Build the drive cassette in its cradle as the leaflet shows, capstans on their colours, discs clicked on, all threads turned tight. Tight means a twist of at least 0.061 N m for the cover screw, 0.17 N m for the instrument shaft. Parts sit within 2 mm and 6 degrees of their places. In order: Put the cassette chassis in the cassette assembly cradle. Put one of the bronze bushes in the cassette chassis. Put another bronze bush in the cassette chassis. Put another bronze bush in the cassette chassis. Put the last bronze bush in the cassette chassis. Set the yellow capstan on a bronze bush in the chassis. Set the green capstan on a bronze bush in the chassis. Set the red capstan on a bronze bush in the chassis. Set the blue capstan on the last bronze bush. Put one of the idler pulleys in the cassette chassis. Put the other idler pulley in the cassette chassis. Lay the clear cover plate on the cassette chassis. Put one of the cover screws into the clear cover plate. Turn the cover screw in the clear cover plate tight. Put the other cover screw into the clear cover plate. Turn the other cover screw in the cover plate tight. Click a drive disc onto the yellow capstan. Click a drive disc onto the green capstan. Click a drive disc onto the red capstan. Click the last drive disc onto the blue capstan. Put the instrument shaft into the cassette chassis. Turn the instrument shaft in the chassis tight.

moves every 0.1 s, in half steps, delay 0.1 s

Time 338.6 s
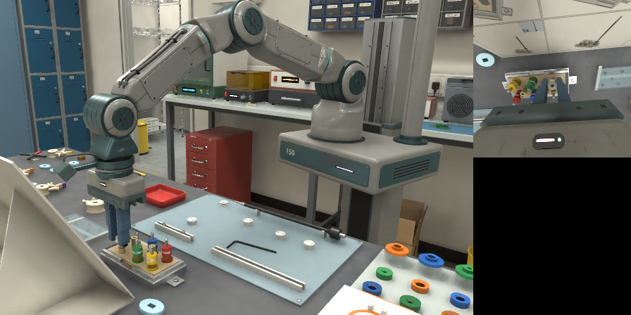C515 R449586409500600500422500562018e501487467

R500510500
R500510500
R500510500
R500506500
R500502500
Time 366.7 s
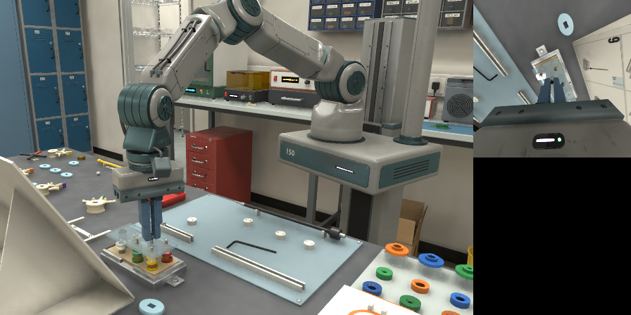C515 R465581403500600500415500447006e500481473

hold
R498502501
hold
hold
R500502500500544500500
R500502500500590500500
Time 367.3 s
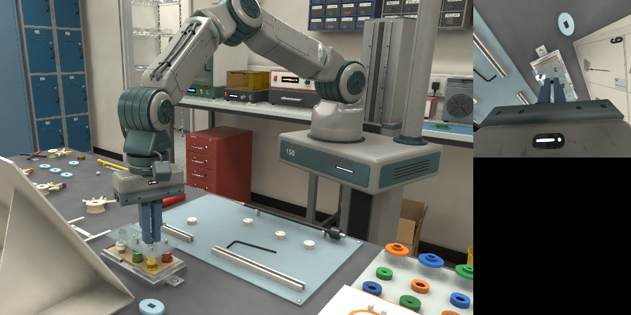C515 R465582403500600500415500447006e500482472

R500502500500606500500
R500502500500606500500e516490484
R500502500500606500500
R500502500500606500500
R500502500500606500500
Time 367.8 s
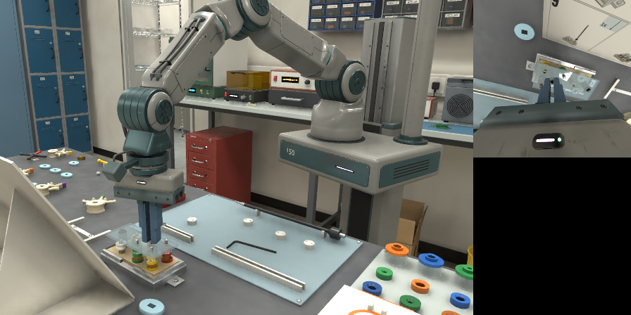C515 R465582403500600500407500538006e504479468

R500502500500606500500
R500502500500606500500
R500502500500606500500
R500502500500604500500
R500502500500604500500
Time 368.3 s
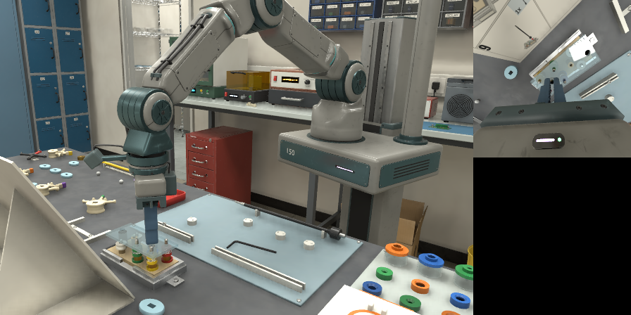C515 R465583403500600500483500599006e511477462

R500502500500606500500e520500482
R500502500500606500500
R500502500500606500500
R500502500500606500500
R500502500500606500500
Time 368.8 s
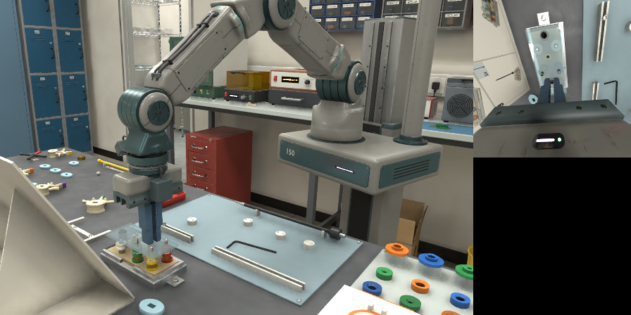C515 R465583403500600500574500567006e517477456

R500502500500606500500
R500502500500606500500
R502502499500598500500
R502502499500560500500
R500500500500520500500
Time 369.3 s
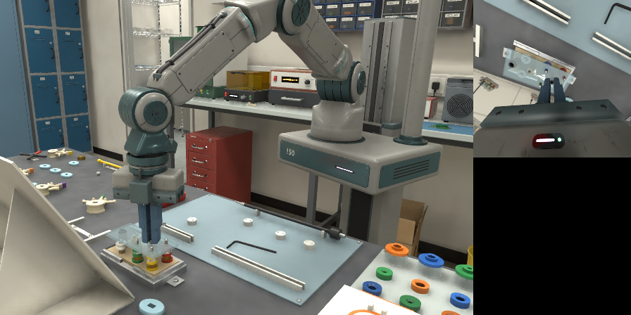C515 R465583403500600500597500475006e523478451

hold
hold
R500500500500456500510
R500498500501412502509
R498496501501398502500e474492524
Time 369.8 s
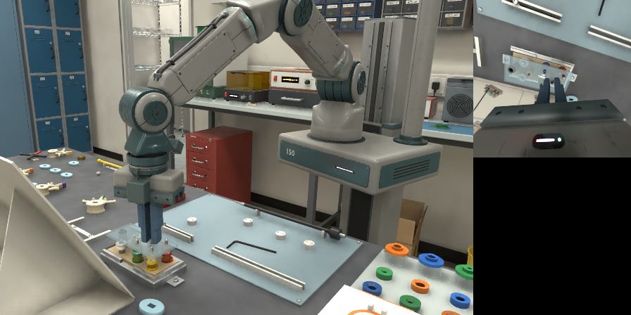C515 R465583403500600500598500479016e523478451

R498496501500398500500
R498498501500396500500
R500500500500396500500
R501500502502398499500
R501500502502398499500
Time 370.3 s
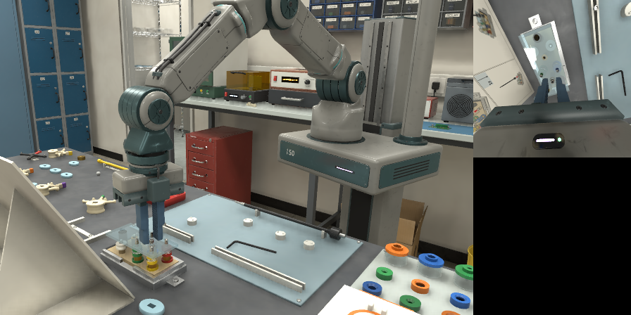C515 R465582403500600500572500570015e517476457

R500500500500396500500
R500500500500396500500
R500500500500398500500
R500500500500398500500
R499500503500396500500
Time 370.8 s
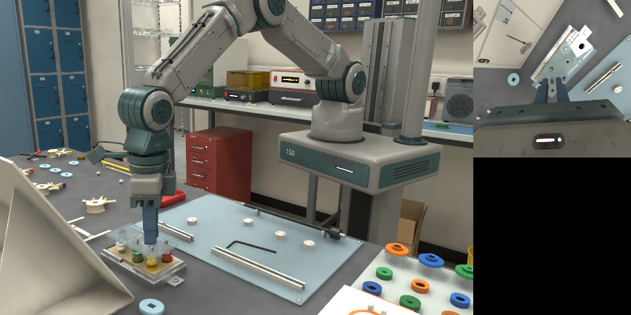C515 R465582403500600500482500598015e511477462

R501500502502396499500
R500500500502398499500e475512521
R499500498500398500500
R498500501500398500500
R500502500500396500500
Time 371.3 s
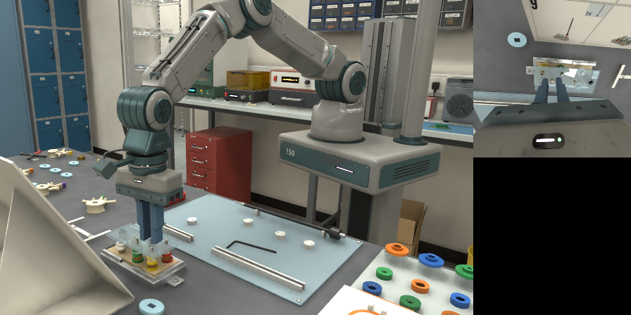C515 R465582403500600500408500539015e505479468

R500502500500396500500
R500500500500398500500
R500500500500398500500
R500502500500396500500
R499502503500396500500e480516521
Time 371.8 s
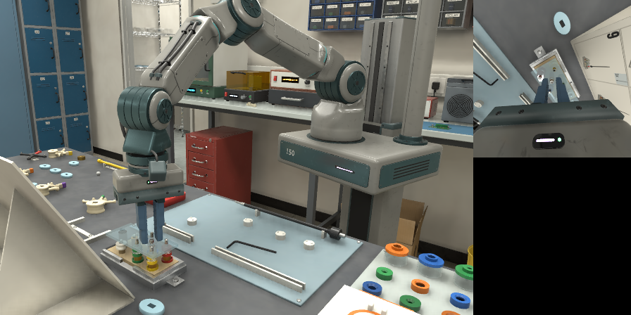C515 R465582403500600500416500445015e500482472

R500502500500398500500
R500502500500398500500
R500500500500404500500
R500500500500440500500
hold
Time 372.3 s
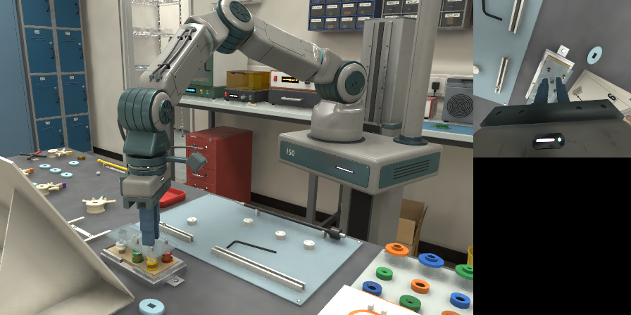C515 R465583403500600500497500400015e495486477

R500500500500498500500
hold
R500500500500506500485
R500500500500544500500
R500498500498584501500e508488493
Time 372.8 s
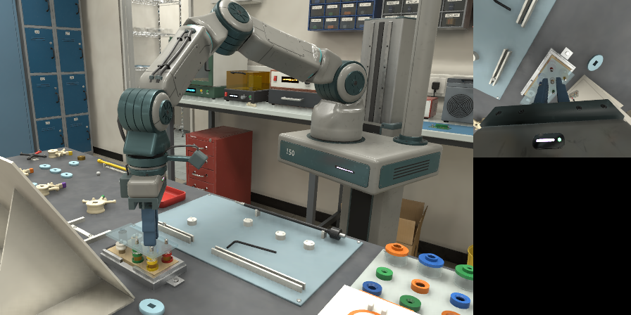C515 R465583403500600500504500400014e495487477

R500498500498600501500
R500500500500602500500
R500500500500604500500
R500498500500604500500
R500498500500602500500
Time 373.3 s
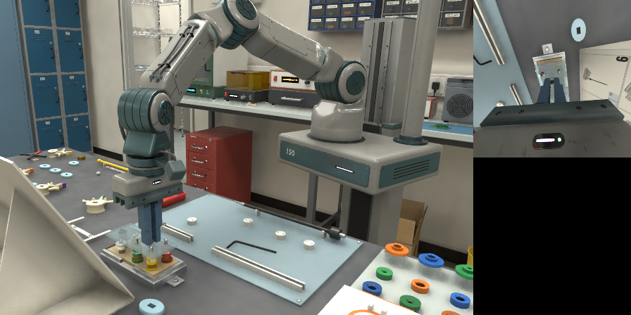C515 R465583403500600500425500434007e498483473

R500498500500602500500
R500498500500604500500
R500498500500604500500
R500498500498602501500
R500498500498602501500e515490487
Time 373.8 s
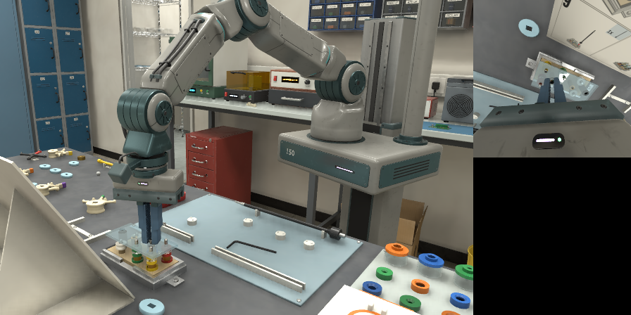C515 R465583403500600500404500526007e504480468

R500500500500604500500
R500500500500604500500
R498498501500604500500
R498498501500602500500
R498500501500602500500
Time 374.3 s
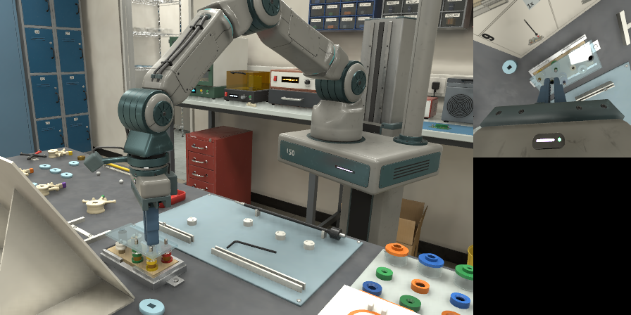C515 R465583403500600500469500595007e509477463

R498500501500604500500
R498500501500604500500
R498500501500602500500
R499500503501602502500
R499500503501604502500
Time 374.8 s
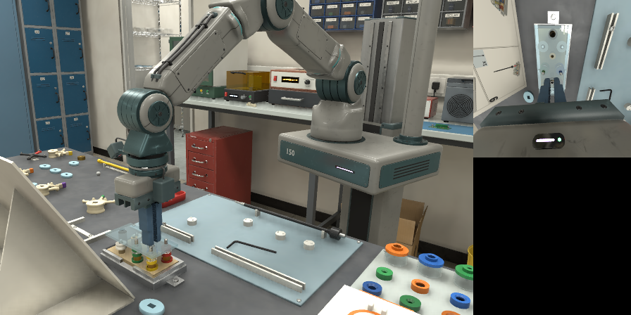C515 R465583403501600500561500579007e516477457

R499500503500604500500
R499500503500602500500
R499500503500602500500e518504483
R499500503500596500500
R499500503500560500500
